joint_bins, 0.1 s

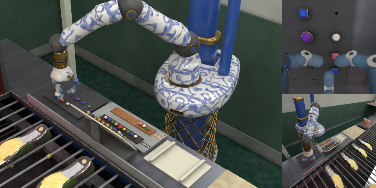R joints 36 45 -27 87 21 53 -20, 365 -431 32, -3 -2 -100, 67 -75 0, 22, tips 0 -19 133, 17 9 133, -16 9 133. Torso joints 465. Base. Camera 1563 471 1068, -75 -34 -57, -42 91 2

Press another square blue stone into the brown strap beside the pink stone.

132 132 129 120 128 130 126 40 128 128 128 128 128 128 128 128 128 128 128 128 128
